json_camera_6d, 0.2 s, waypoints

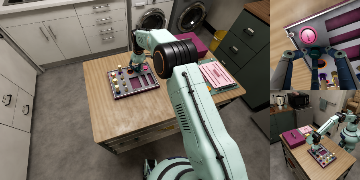R 19 -147 867, 0 52 86, -52 73 -44, 31, tips 0 -23 146, 20 12 146, -21 12 146. Base. Head 7 59. Camera 701, 0 -52 -85
{"arm": {"position": [0.019, -0.147, 0.867], "rotation": [0.852, 0.450, -0.267, -0.523, 0.729, -0.442], "gripper": 0.031, "thumb": [0.000, -0.023, 0.146], "index": [0.020, 0.012, 0.146], "middle": [-0.021, 0.012, 0.146]}, "base": [0.000, 0.000, 0.000], "head": [0.124, 1.024]}

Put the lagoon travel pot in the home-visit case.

{"arm": {"position": [0.019, -0.147, 0.867], "rotation": [0.852, 0.450, -0.267, -0.523, 0.729, -0.442], "gripper": 0.033, "thumb": [0.000, -0.025, 0.146], "index": [0.022, 0.013, 0.146], "middle": [-0.023, 0.012, 0.146]}, "base": [0.000, 0.000, 0.000], "head": [0.124, 1.024]}
